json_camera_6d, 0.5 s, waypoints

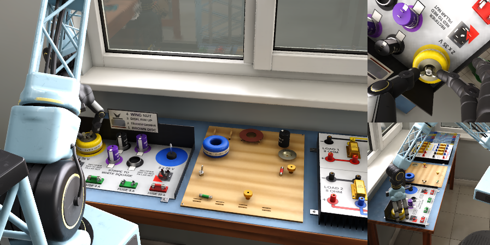R -326 28 1463, 15 82 55, -90 34 -26, 32, tips 0 -29 175, 30 95 176, 0 26 178, -30 95 176. Base. Camera 841, -4 -85 -52
{"arm": {"position": [-0.326, 0.028, 1.463], "rotation": [0.401, 0.459, -0.793, -0.904, 0.340, -0.260], "gripper": 0.032, "thumb": [0.000, -0.029, 0.175], "index": [0.030, 0.095, 0.176], "middle": [0.000, 0.026, 0.178], "ring": [-0.030, 0.095, 0.176]}, "base": [0.000, 0.000, 0.000]}

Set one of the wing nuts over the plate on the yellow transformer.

{"arm": {"position": [-0.326, 0.029, 1.465], "rotation": [0.004, 0.519, -0.855, -0.987, 0.138, 0.080], "gripper": 0.017, "thumb": [0.000, -0.018, 0.172], "index": [0.030, 0.095, 0.176], "middle": [0.000, 0.009, 0.172], "ring": [-0.030, 0.095, 0.176]}, "base": [0.000, 0.000, 0.000]}
